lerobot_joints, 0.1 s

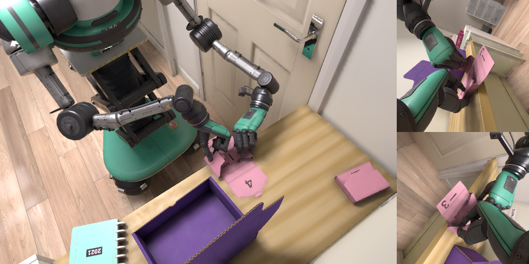R joints 53 7 -51 88 18 -80 -39, 583 18 34, 44 -44 -78, 26 90 -36, 0, tips 14 35 123, 18 46 123, 6 45 62, -10 41 57, -22 41 51. L joints 39 17 -12 75 81 -66 -106, 631 111 19, 54 -35 -77, 10 93 -35, 6, tips 14 -32 124, 15 -64 126, 6 -43 72, -10 -41 64, -22 -40 58. Torso joints 163. Base. Camera 909 -230 792, -47 30 -83, 64 77 -9
{"right_j1.pos": 52.8, "right_j2.pos": 7.2, "right_j3.pos": -50.5, "right_j4.pos": 87.8, "right_j5.pos": 17.9, "right_j6.pos": -79.6, "right_j7.pos": -38.9, "right_grip.pos": 0, "right_thumb_x.pos": 14.4, "right_thumb_y.pos": 34.7, "right_thumb_z.pos": 123.2, "right_index_x.pos": 17.6, "right_index_y.pos": 45.7, "right_index_z.pos": 123.5, "right_middle_x.pos": 6.2, "right_middle_y.pos": 45.0, "right_middle_z.pos": 62.4, "right_ring_x.pos": -10.2, "right_ring_y.pos": 41.4, "right_ring_z.pos": 56.7, "right_little_x.pos": -21.6, "right_little_y.pos": 41.2, "right_little_z.pos": 51.2, "left_j1.pos": 38.5, "left_j2.pos": 17.3, "left_j3.pos": -11.6, "left_j4.pos": 74.7, "left_j5.pos": 80.7, "left_j6.pos": -66.2, "left_j7.pos": -106.1, "left_grip.pos": 7, "left_thumb_x.pos": 14.4, "left_thumb_y.pos": -32.1, "left_thumb_z.pos": 124.2, "left_index_x.pos": 15.0, "left_index_y.pos": -63.9, "left_index_z.pos": 125.9, "left_middle_x.pos": 6.5, "left_middle_y.pos": -43.3, "left_middle_z.pos": 71.9, "left_ring_x.pos": -9.8, "left_ring_y.pos": -40.8, "left_ring_z.pos": 64.5, "left_little_x.pos": -21.6, "left_little_y.pos": -39.5, "left_little_z.pos": 58.3, "t1.pos": 162.7, "forward.pos": 0.0, "left.pos": 0.0, "turn_left.pos": 0.0}

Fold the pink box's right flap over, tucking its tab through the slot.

{"right_j1.pos": 52.1, "right_j2.pos": 7.9, "right_j3.pos": -50.5, "right_j4.pos": 87.8, "right_j5.pos": 17.9, "right_j6.pos": -78.6, "right_j7.pos": -39.1, "right_grip.pos": 0, "right_thumb_x.pos": 18.4, "right_thumb_y.pos": 48.7, "right_thumb_z.pos": 119.2, "right_index_x.pos": 19.7, "right_index_y.pos": 35.1, "right_index_z.pos": 118.1, "right_middle_x.pos": 6.2, "right_middle_y.pos": 44.5, "right_middle_z.pos": 62.7, "right_ring_x.pos": -10.4, "right_ring_y.pos": 41.6, "right_ring_z.pos": 56.6, "right_little_x.pos": -21.4, "right_little_y.pos": 41.6, "right_little_z.pos": 50.7, "left_j1.pos": 38.6, "left_j2.pos": 17.1, "left_j3.pos": -11.6, "left_j4.pos": 74.0, "left_j5.pos": 80.8, "left_j6.pos": -66.1, "left_j7.pos": -106.4, "left_grip.pos": 5, "left_thumb_x.pos": 15.4, "left_thumb_y.pos": -32.2, "left_thumb_z.pos": 124.3, "left_index_x.pos": 15.2, "left_index_y.pos": -61.4, "left_index_z.pos": 125.2, "left_middle_x.pos": 6.5, "left_middle_y.pos": -43.3, "left_middle_z.pos": 72.9, "left_ring_x.pos": -9.8, "left_ring_y.pos": -40.8, "left_ring_z.pos": 64.6, "left_little_x.pos": -21.4, "left_little_y.pos": -39.6, "left_little_z.pos": 58.5, "t1.pos": 162.5, "forward.pos": 0.1, "left.pos": 0.0, "turn_left.pos": 0.0}
